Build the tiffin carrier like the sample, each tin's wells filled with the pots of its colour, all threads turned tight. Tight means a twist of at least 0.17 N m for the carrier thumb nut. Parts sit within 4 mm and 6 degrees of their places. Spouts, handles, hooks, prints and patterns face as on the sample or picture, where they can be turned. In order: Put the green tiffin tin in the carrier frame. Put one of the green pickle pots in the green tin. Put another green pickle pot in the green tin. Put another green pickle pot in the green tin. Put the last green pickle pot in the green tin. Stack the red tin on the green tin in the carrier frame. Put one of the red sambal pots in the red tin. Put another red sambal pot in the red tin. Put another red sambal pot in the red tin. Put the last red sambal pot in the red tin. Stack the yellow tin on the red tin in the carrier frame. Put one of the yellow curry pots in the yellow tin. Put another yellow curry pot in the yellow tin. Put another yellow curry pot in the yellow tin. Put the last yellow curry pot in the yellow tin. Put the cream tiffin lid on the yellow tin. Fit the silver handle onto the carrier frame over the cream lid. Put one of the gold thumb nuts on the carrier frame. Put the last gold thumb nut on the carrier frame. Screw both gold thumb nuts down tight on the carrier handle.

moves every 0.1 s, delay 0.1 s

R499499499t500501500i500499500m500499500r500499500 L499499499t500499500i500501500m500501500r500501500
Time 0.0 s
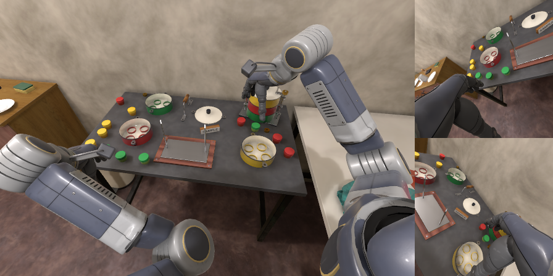C546 R538586367500600500473500596096t515488623i521606624m504606625r487607622l472604602e594584307 L428609320500600500527500404096t515512623i521394624m504394625r487393622l472396602e489601271 E484546

Rt500505501i500497501r500496500l500497501 L499493499t500495501i500503501r500504500l500503502
Rt500521504i500489503m500493501 L499482498t500479504i500511503m500507501
Rt500502501i500498501m500497500l500498501 L500470498t500498501i500502501m500503500l500502501
R500499498m500498500l500498501 L500462499e504464521
Rt500491498 L499464499t500509498e509456518
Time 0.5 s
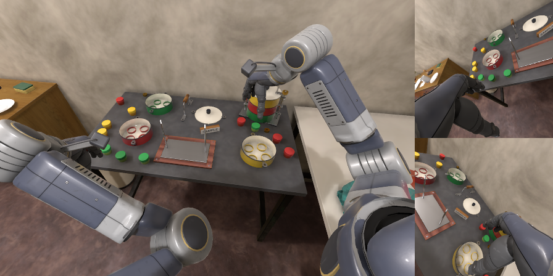C546 R538586367500600500473500596088t515498626i521600626m504602626r488603622l472602603e594584307 L428599320500600500527500404088t515502626i521400626m504398626r488397622l472399604e488596275 E484546

L499471498e509461512
L499482498e506476506
hold
L499499499
hold
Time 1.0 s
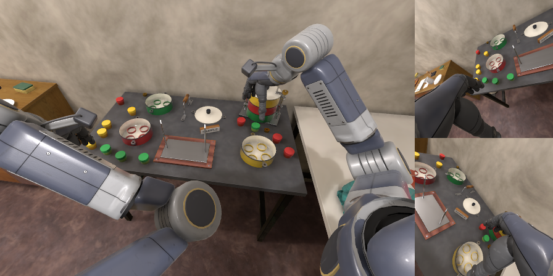C546 R538586367500600500473500596095t515492624i521602625m504602626r488603622l472600604e594584307 L427589320500600500527500404096t515508624i521398625m504397625r488397622l472400605e492580281 E484546

hold
hold
R499499498
R499499497 L499499497
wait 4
L499498500501500500500
L497493504503500501500
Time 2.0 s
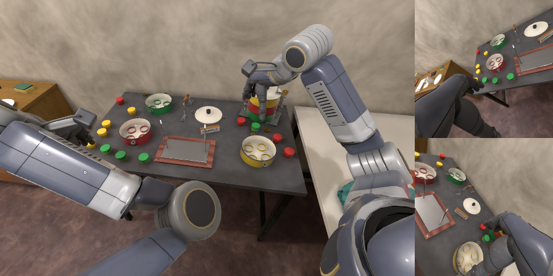C546 R538586366500600500473500596096t515492624i521602625m504602626r488603622l472600604e594584307 L427589320500600500527500404096t515509624i521398625m504397625r488397622l472400605e492580281 E484546

L495487508506500502500e494501504
L493480511509500502500e487504508
L491473514511501503500e483504511
L490466517513501504500e481503512
L490460518515502506500e476504513
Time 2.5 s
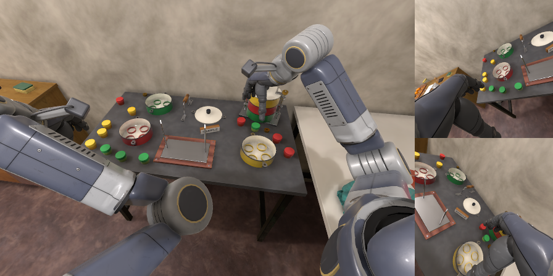C546 R538586366500600500473500596096t515492624i521602625m504602626r488603622l472600604e594584307 L425580326496599512526513404096t515509624i521398625m504397625r488397622l472400605e487581284 E484546

L492456518517504507500e473505513
L495453517517505508500e470505513
L498450516517506509500e466505513
L503451515516508511500e461506512
L508454514514510512500e458506510
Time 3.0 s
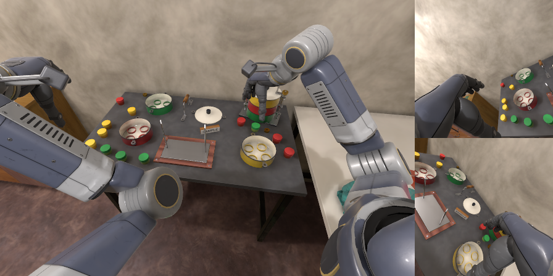C546 R538586366500600500473500596096t515492624i521602625m504602626r488603622l472600604e594584306 L421558336487591538517540410096t515509624i521398625m504397625r488397622l472400605e472583291 E484546

L514460512511512512500e455506508
L519469511508513512500e452506505
R499499498 L522480510504514513500e450506501
L524492509500515512500e450505498
L523504508496514510500e448504494
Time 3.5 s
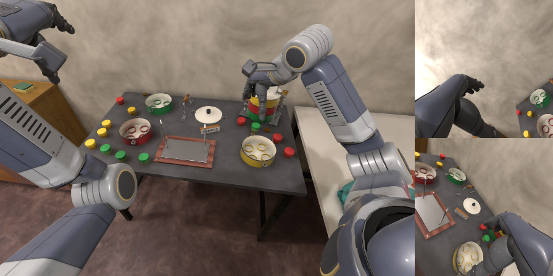C546 R538586366500600500473500596096t515492624i521602625m504602626r488603622l472600604e594584306 L429536345477577560485558420096t515509624i521398625m504397625r488397622l472400605e448585295 E484546

L519512505493511507500e447502491
L513513501493507502500e445496487
L507512498493502498500e446491485
L501513495493498494500e447487481
L496517494492495492500e449485477
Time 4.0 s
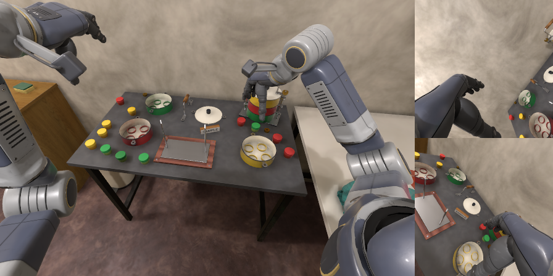C546 R538586366500600500473500596096t515492624i521602625m504602626r488603622l472600604e594584306 L439541348478581555466547418096t515509624i521398625m504397625r488397622l472400605e419584291 E484546

L492523493490492491500e452484474
L488530492488490491500e456484471
L484534491487489490500e462485470
L481535489486487490500e467486470
L480535488486486491500e472486471
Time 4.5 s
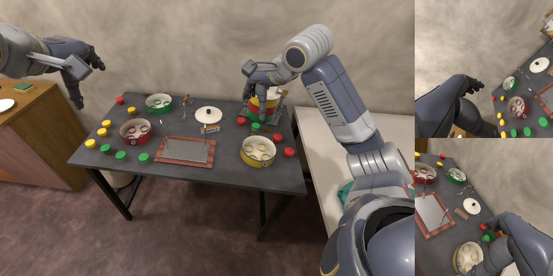C546 R538586366500600500473500596096t515492624i521602625m504602626r488603622l472600604e595584307 L434555344485593534486533406096t515509624i521398625m504397625r488397622l472400605e394575277 E484546

R500499499 L479533487487486491500e476487472
L480531486489486491500e480489473
L481527485490487493500e484490476
L484523486491489494500e487491479
L487519488493491495500e491493484
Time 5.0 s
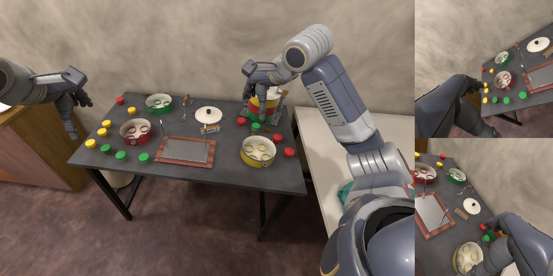C546 R538586366500600500473500596096t515492624i521602625m504602626r488603622l472600604e595584307 L424574336494599509515510402096t515509624i521398625m504397625r488397622l472400605e382569262 E484546

L490513491495493496500e495496490
L494507494497495498500e496497493
L498503497
hold
L500499499500500500500
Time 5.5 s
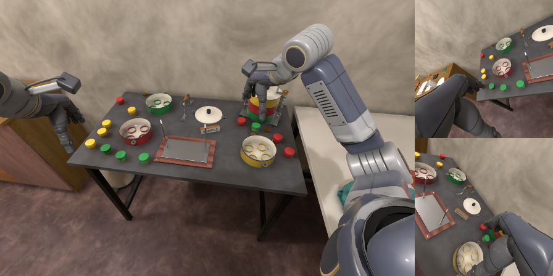C546 R538586366500600500473500596096t515492624i521602625m504602626r488603622l472600604e595584307 L419580332500600500527500404096t515509624i521398625m504397625r488397622l472400605e378566256 E484546

hold
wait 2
R500500499 L500500498
R500505499e499505500 L500505498e501506501
R500513499e499513500 L500513499e501513501
R500517499e500517501 L500518499e501517502
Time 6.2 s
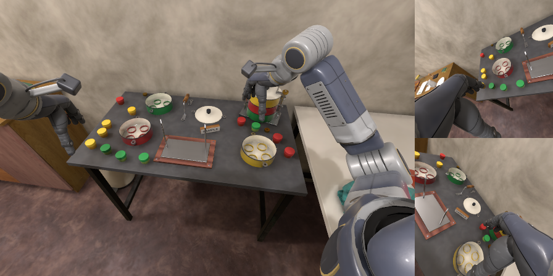C546 R538586366500600500473500596096t515492624i521602625m504602626r488603622l472600604e594584307 L419581332500600500527500404096t515509624i521398625m504397625r488397622l472400605e378566256 E484546

R500514499e500515502 L500515499e501516502
R500507499 L500507499
hold
hold
hold
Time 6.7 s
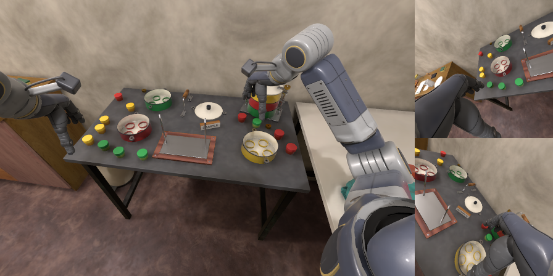C546 R538586366500600500473500596096t515492624i521602625m504602626r488603622l472600604e595584307 L419580332500600500527500404096t515509624i521398625m504397625r488397622l472400605e378566256 E484546

hold
hold
B503502497
B510507491
B520513484
B529519477
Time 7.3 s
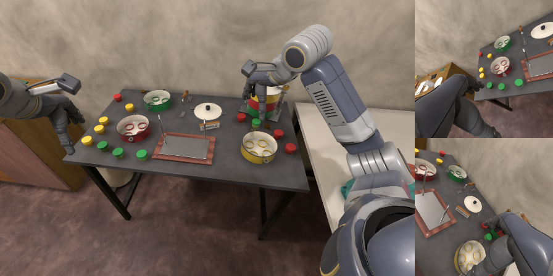C546 R538586367500600500473500596096t515491624i521602625m504602626r488603622l472600604e594584308 L419580333500600501527501404096t515509624i521398625m504397625r488397622l472400605e377566257 E484546

B537524471
B543528466
B548531461
B552533458
B555535455
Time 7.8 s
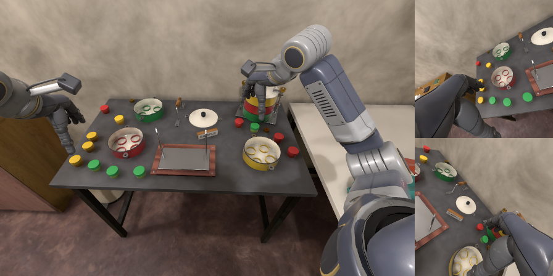C546 R538586367500600500473500596096t515491624i521602625m504602626r488603622l472600604e595584307 L419581333500600500527500404096t515509624i521398625m504397625r488397622l472400605e379566257 E484546

B557535454
B557535455
B555534457
B551533459
B546530462
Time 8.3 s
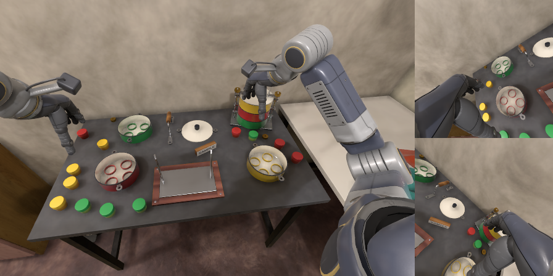C546 R538586366500600500473500596096t515491624i521602625m504602626r488603622l472600604e595584306 L419581332500600500527500404096t515509624i521398625m504397625r488397622l472400605e379566256 E484546

B540526467
B533521473
B526517479
B517511486
B508506493
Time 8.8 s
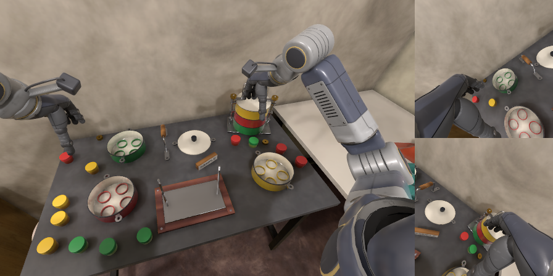C547 R538586366500600500473500596096t515491624i521602625m504602626r488603622l472600604e595584306 L420581332500600500527500404096t515509624i521398625m504397625r488397622l472400605e378566257 E484546

hold
hold
hold
hold
hold
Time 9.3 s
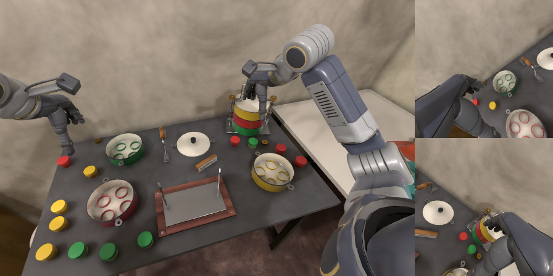C546 R538586366500600500473500596096t515491624i521602625m504602626r488603622l472600604e594584307 L419580332500600500527500404096t515509624i521398625m504397625r488397622l472400605e378566256 E484546

hold
hold
hold
hold
hold
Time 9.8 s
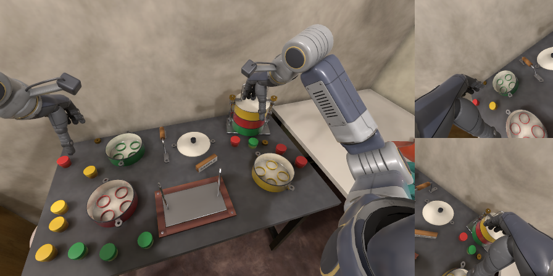C546 R538586366500600500473500596096t515491624i521602625m504602626r488603622l472600604e595584307 L419580332500600500527500404096t515509624i521398625m504397625r488397622l472400605e378566256 E484546

E511503
E534509
E557515
E565516
E550512
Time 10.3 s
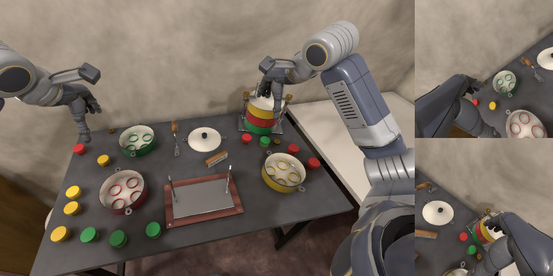C548 R553585362500600500484500599096t515491624i521602625m504602626r488603622l472600604e603583296 L431580341500600500516500401096t515509624i521398625m504397625r488397622l472400605e382566270 E490548

hold
hold
hold
hold
hold
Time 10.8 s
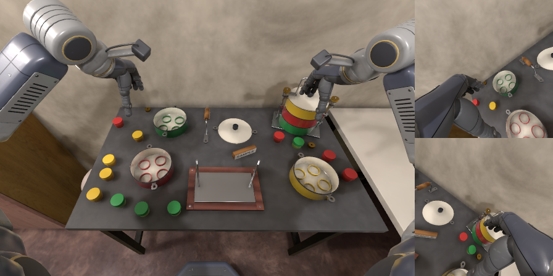C551 R575584351500600500501500600096t515491624i521602625m504602626r488603622l472600604e613582278 L452579352500600500499500400096t515509624i521398625m504397625r488397622l472400605e391565290 E500550

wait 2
Ri499501500m500496500
Rt500499500i497502499m500479495r500487501l501497502
Rt500497500i496503499m501454479r500458490l502478505
Rt500497499i495504498m502449457r502440461l506446491
Rt500497499m502467458r502455450l507443462
Rm501487475r502481457l504465453
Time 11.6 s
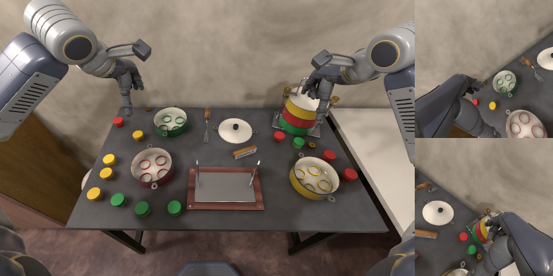C551 R575584351500600500501500600076t515489623i517604624m505557604r488559610l474573609e613582278 L452579352500600500499500400096t515509624i521398625m504397625r488397622l472400605e391565290 E500550

Rl501492467
Rm500498494l500501489
Rr500500498l501499497
Rr500500499l501500498
Rm500500499r500500499
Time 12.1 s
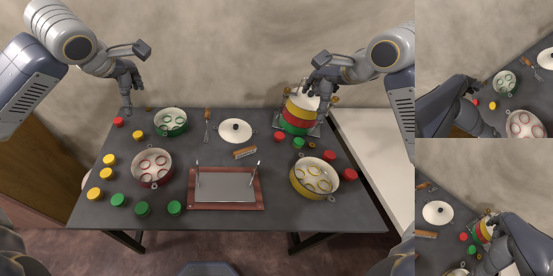C551 R575584351500600500501500600072t515488623i515606624m506543575r490540567l479538563e613582278 L452579352500600500499500400096t515509624i521398625m504397625r488397622l472400605e391565290 E500550

R500501499t500509502i500490502l500501498 L501501500t500495500i500502500m500504500r500504500l500504502
R504511502501497498500t500517502i500482502l500501498 L504510506501496500500t500487500i500510500m500512500r500512500l500511504
R508522506501493496500 L509520513503492501500t500487500i500511500m500512500r500512500l500511504
R512533510502490494500t500511500i500488500 L514529520504489502500t500488500i500510499m500512500r500512500l500509502
R515540512502489493500t500509500i500491500 L516536524505487502500t500487500i500510500m500512500r500512500l500512501
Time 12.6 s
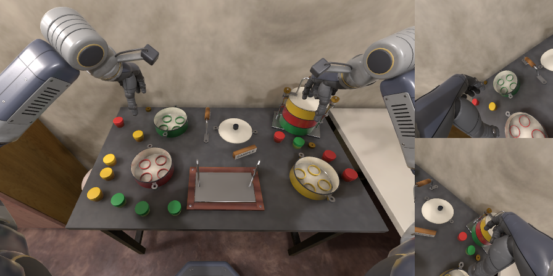C550 R577589353503600501496499600050t515502625i515590626m506543574r490540566l479539560e613586276 L454583355500600502505502400075t515498624i521407626m504407625r488407622l472410609e393566292 E500550

R516543513502488493500t500508500i500496500e498520484 L517539526505485502500t500486500i500511500m500512500r500512500l500512500e522512518
R515543513503487492500t500503500i500496500e498518484 L517538526505485502500t500488500i500512500m500512500r500512500l500511500e526510519
R515542512503487492500t500502500e496518486 L517538526505486502500t500490500i500512500m500512500r500512500l500511500e529512519
R516542511503488492500t500502500e495517488 L517539525506486502500t500491500i500512500m500512500r500512500l500505500e532515518
R516543512503488492500t500508499i500491499m500500499r500500499l500500499e495515490 L517538526506485502500t500498500i500505500m500501500r500505500e535515518
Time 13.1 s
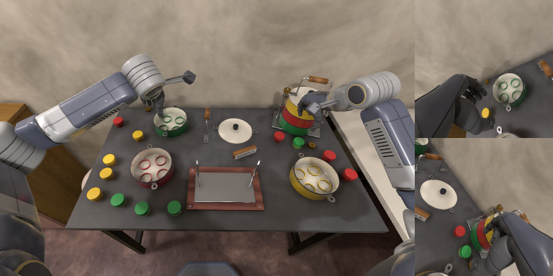C551 R586612360516599506474498596037t515510625i515581626m506543574r490540566l479539560e611596267 L463604370494599509530510405040t515480624i521424626m504425625r488425622l472427609e406573302 E500550

R516543512503488492500t500501500i500500499m500501500r500500499l501500500e494513492 L517538526505485502500t501490498i500506499m500503499r500505500l500502500e539514517
R515542512503488493500i500502500m500501500r501500500l501500500e494511495 L517539526505486502500t500499500i500504500m500504500l500503500e542513515
R514540511502488493500t500497500m500500501r500500501 L517538526506486502500t500497500i500504500m500505500
R510533508502491495500 L516538526506485502500t500497500i500503500m500501500
R505523504502495497500 L515537525505486502500t502478493i500512497m500505498
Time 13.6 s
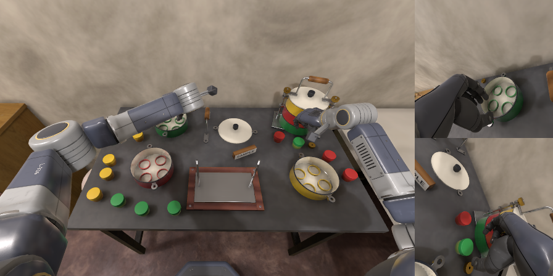C551 R595636367527595515452500588035t515513625i515581625m506544574r490540566l479539559e608603263 L472625384487598516554521418024t515473624i521434625m504434625r488434622l472432609e427580310 E500550

R502512501501498498500 L511530518504490501500t500496499i500503499m500502499
L506522510503494500500t499505502i500498501m500501501
L502512504501497500500
Lt499507502i500496501m500499501
hold
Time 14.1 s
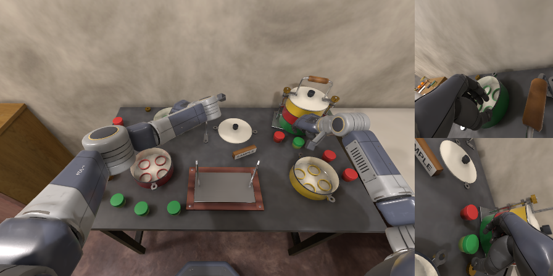C551 R597642369529594518448500586035t515512624i515581625m506544575r490540566l479539559e607605263 L477640393482597519566526429019t515470624i521436625m504435625r488434622l472432609e447585311 E500550

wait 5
L499499499
hold
hold
L498507499501499499500
L496516499
L497520499
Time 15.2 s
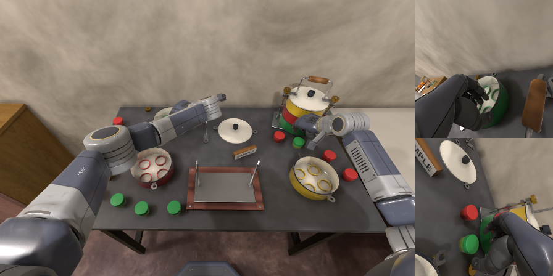C551 R597642369529594518448500586035t515512624i515581625m506544575r490540566l479539559e607605263 L477641393482597519566526430022t515472625i521435625m504435625r488434622l472432609e447585311 E500550

L499520499e508504498
L499518499
L498515499
L499509498
hold
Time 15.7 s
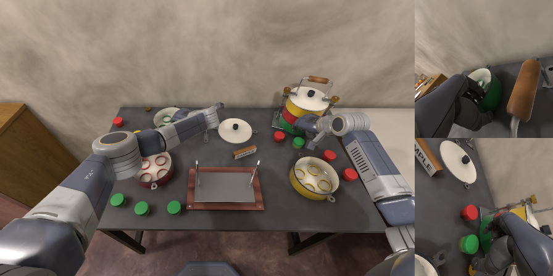C551 R597642369529594518448500586035t515512624i515581625m506544575r490540566l479539559e607605263 L477652394482597519567526430022t515472625i521435625m504435625r488434622l472432609e450588310 E500550

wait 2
L499499499
Lt500495500i500504500m500504500r500504500l500505500
Lt500494500i500505500m500505500r500505500
L499500499t500494500i500505500m500505500r500505500l500506500
Lt500495500i500506500m500506500r500505500l500506500
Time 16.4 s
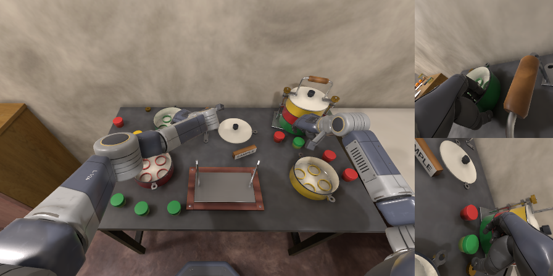C551 R597642369529594518448500586035t515512624i515581625m506544575r490540566l479539559e607605263 L477652394482597519567526430016t515468625i521437626m504437626r488437622l472436609e450589310 E500550

Lt500499500i500506500m500506500r500505500l500506500
Li500506500m500506500r500505500l501506500
Li500506500m500505499r500505500l501506500
Lt500496499i500502500m500503499r500506500
Lt502479493i499508496m500507497
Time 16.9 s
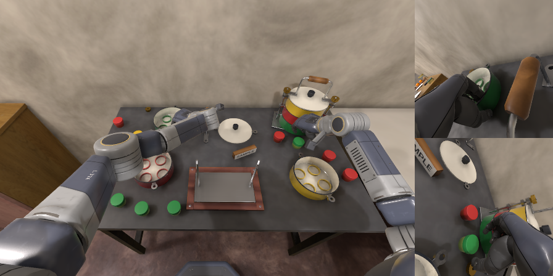C550 R597642369529594518448500586035t515512624i515581625m506544575r490540566l479539559e607605263 L477652394482596520566527430009t515467625i521446626m504441627r488445622l472445610e451589310 E500550

Lt504464483i499516491m501511494
Lt506456474i498522488m501514493
Lt504462477i497525486l501504498
Li494526486r500502500l500506498
Lt502465479r501507497
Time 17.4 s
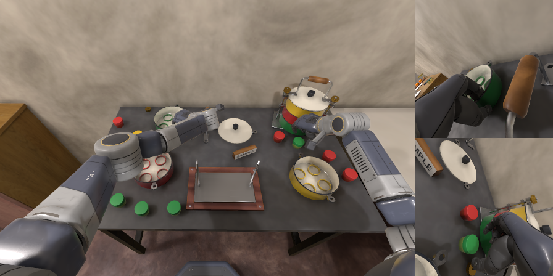C551 R597642369529594518448500586035t515512624i515581625m506544575r490540566l479539559e607605263 L477652394482597519567526430000t518459623i523445625m505449622r488449622l474445610e451589310 E500550

L499498499i497527486
L499488498i497528485r501503498
L500476496500501500500
L504468486500506500500
L508465474500512500500t500465480r500503498
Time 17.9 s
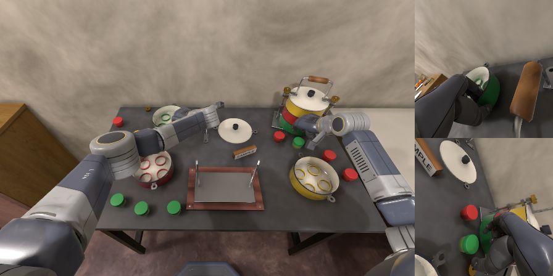C551 R597642369529594518448500586035t515512624i515581625m506544575r490540566l479539559e607605263 L477648393483597519566526430000t518459623i521445626m505450622r488452621l473448609e448588310 E500550

L511465465501517500500e459494497
L513465461501519500500e462491496
L513466460500519501500e468491495
L514466460500519501500e473491495
L514466460500519500500t499465480m500506497r501503499l501503499e476491495
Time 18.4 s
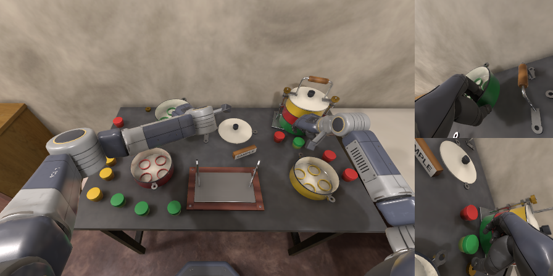C551 R597642369529594518448500586035t515512624i515581625m506544575r490540566l479539559e607605263 L484629376489596524543527414000t518459623i521445626m505450622r488452620l473448609e428584309 E500550

L514467460500519500500e479488496
L514466460501519500500e482486497
L514466460501519500500e484487497
L514466460500519500500t498465480e487487498
L514466460500520501500e490486499
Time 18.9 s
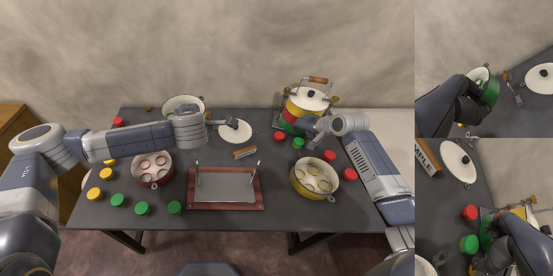C551 R597642369529594518448500586035t515512624i515581625m506544575r490540566l479539559e607605263 L492611355499596528510528405000t518459623i521445626m504450622r488452621l474449609e417578307 E500550

L514467461500520500500e493485499
L515469460501519500500e494488500
L515476459501519500500t497466480r500502499e496491500
L515486459500519500500e497494500
L515497458500519500500e497500499
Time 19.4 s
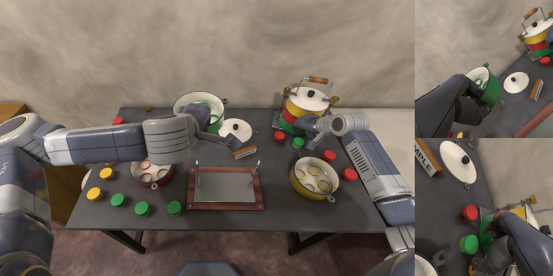C551 R597642369529594518448500586035t515512624i515581625m506544575r490540566l479539559e607605263 L499596335507596528479529407000t518459623i521445626m504450622r488452621l474449609e413571306 E500550

L515507457501519500500e497507498
L516515456501519500500e500512498
L515520457500518500500e501513498
L512521467500514499500t496466480m501507496
L507518479500509499500
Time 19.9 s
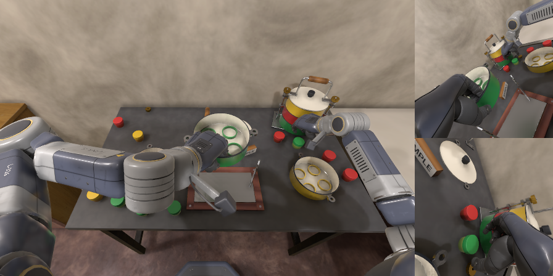C550 R597642369529594518448500586035t515512624i515581625m506544575r490540566l479539559e607605263 L508600310517596524445529422000t518459623i521445626m504450622r488452621l473449609e413574306 E500550

L503511489500505500500
hold
hold
Lt495466480i498528484
L499500500
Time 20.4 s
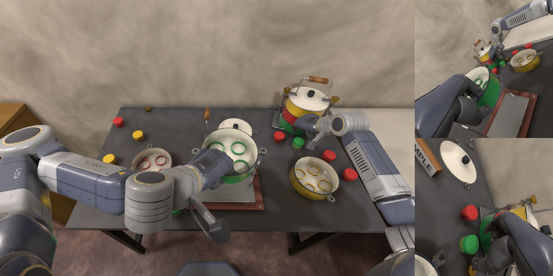C551 R597642369529594518448500586035t515512624i515581625m506544575r490540566l479539559e607605263 L511606305519596522438529427000t517459623i521445626m505450622r488452621l473449609e413578305 E500550

L499509501499500501500
R499499499 L500518501497501502500
L500520501
L499517500499500500500e495506495
L499514499
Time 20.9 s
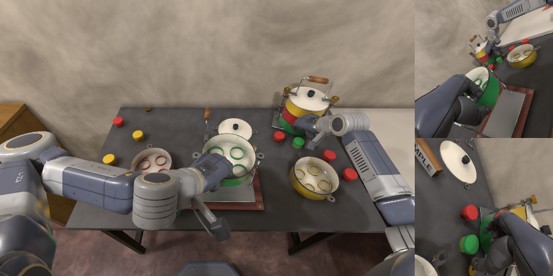C551 R597642369529594518448500586035t515512624i515581625m506544575r490540566l479539559e607605263 L511612305517597520437526427000t516459623i520445625m505450622r488452621l473449609e411581303 E500550

L499511498
L499510498
L499509499
L500505500
hold
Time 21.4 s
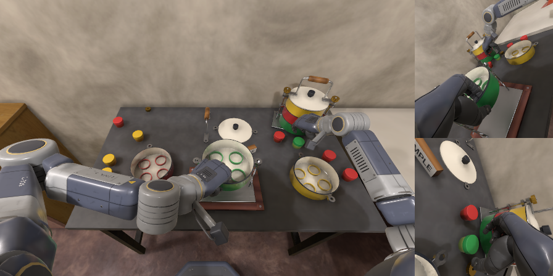C550 R597642369529594518448500586035t515512624i515581625m506544575r490540566l479539559e607605263 L510619305517597519437526427000t516459623i520445625m505450622r488452621l473449609e410584301 E500550

L499499499
hold
R499500499 L499501499
R499507499 L499509499
R498514500500499500500 L499519499
R498517500 L500524499e496509493
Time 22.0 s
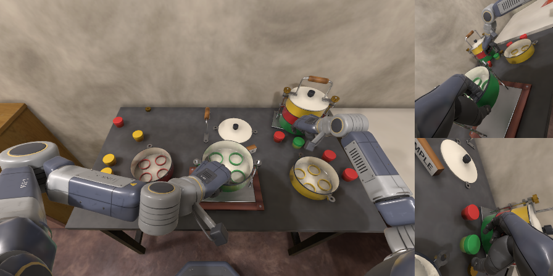C550 R597644369529594518448500586035t515512624i515581625m506544575r490540566l479539559e606605263 L510622305517597519437526427000t516459623i520445625m505450622r488452621l473449609e410585300 E500550

R499515499 L500526500
R500508499 L499526499
R499502499 L499526499
R499499499 L499526499
L499526498t496467481i499529484l502503499
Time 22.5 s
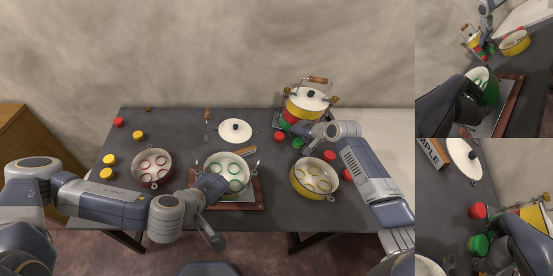C550 R597650369529594518448500585035t515512624i515581625m506544575r490540566l479539559e605608263 L511637306517597519437526427000t516459623i520445625m505450622r488452621l473449609e408592296 E500550

L499525498e499508495
L500523499e500506496
L500518500
L499513499
L499506498
